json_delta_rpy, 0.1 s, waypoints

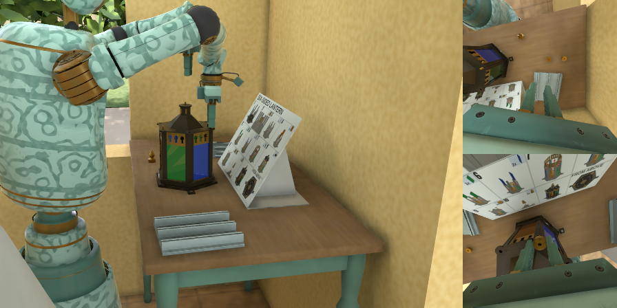R 486 -3 985, 0 0 -100, -25 -97 0, 25. L 515 318 1102, -1 0 -100, 56 83 0, 17. Base. Camera -42 -1389 1336, 38 88 -29, 92 -39 2

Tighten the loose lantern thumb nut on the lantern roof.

{"right": {"position": {"x": 0.6, "y": -1.3, "z": -1.8}, "rotation": {"roll": -0.4, "pitch": -0.1, "yaw": -25.1}, "grip": 0.00}, "left": {"position": {"x": 0.2, "y": -1.0, "z": -0.1}, "rotation": {"roll": 0.3, "pitch": -0.2, "yaw": -0.7}}, "base": {"forward": 0.3, "left": 0.3, "turn_left": 0.0}}
